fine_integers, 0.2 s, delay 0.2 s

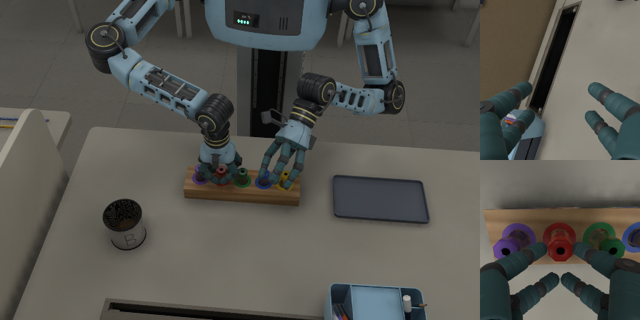R 431 -47 79, -3 2 -100, -11 99 3, 26, tips 19 -21 130, 19 21 130, -19 9 126, -19 -9 126. L 503 98 192, 77 -28 -57, -64 -39 -66, 60, tips 18 38 131, 19 -38 131, -19 -38 131, -19 38 131. Base. Camera 1200 158 1052, -64 -13 -75, -20 98 0
43125,-4663,7942,1727,-31113,-374,2639,1896,-2124,12996,1857,2136,13048,-1857,850,12610,-1857,-857,12603,50281,9808,19168,-20489,15512,-12757,5955,1844,3801,13071,1857,-3774,13117,-1857,-3780,13115,-1857,3798,13115,0,0,0

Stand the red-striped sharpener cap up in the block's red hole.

43131,-4665,8428,1726,-31117,-375,3443,1896,-2600,13095,1857,2531,13152,-1857,2355,13040,-1857,-2429,13027,50283,9797,19168,-20484,15514,-12751,5957,1845,3821,13072,1857,-3830,13118,-1857,-3816,13116,-1857,3833,13117,-17,11,3
